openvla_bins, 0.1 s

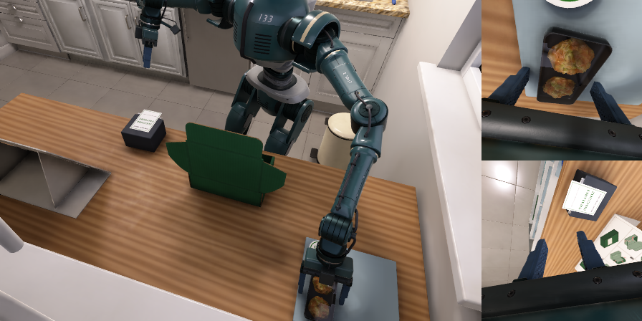R -337 -354 1052, -27 80 54, 29 60 -74, 45. L 208 343 762, -5 90 43, 95 17 -25, 92. Base. Camera 1621, 3 -66 -75

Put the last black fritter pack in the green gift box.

128 128 128 128 128 128 104 128 128 128 128 128 128 205 128 128 128
